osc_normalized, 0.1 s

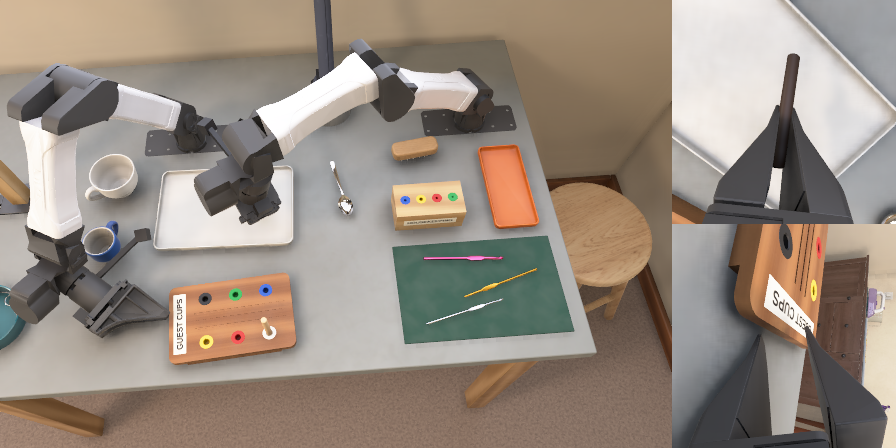R 456 -324 23, 55 74 -38, 23 30 92, 34. L 224 -186 65, -25 -21 -94, -48 87 -7, 9. Camera 800 -14 950, -47 1 -88, 7 100 -3

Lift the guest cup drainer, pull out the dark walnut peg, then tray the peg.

[0.001, -0.036, 0.052, 0.004, 0.004, -0.032, 0.10, -0.003, 0.000, -0.041, 0.016, 0.032, 0.035, 1.00]
